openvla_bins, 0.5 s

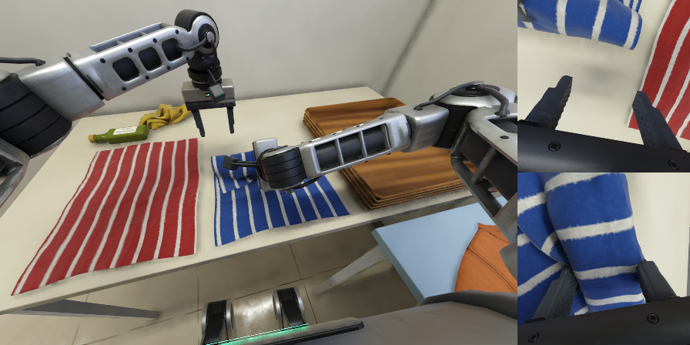R 3 -27 486, -18 -9 98, -16 -98 -12, 59. L -114 -117 472, -1 66 75, -98 15 -14, 68. Base. Head -9 49. Camera 389, 0 -66 -75

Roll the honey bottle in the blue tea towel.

128 128 128 128 128 128 115 183 124 147 129 125 123 150 128 128 128 128 128
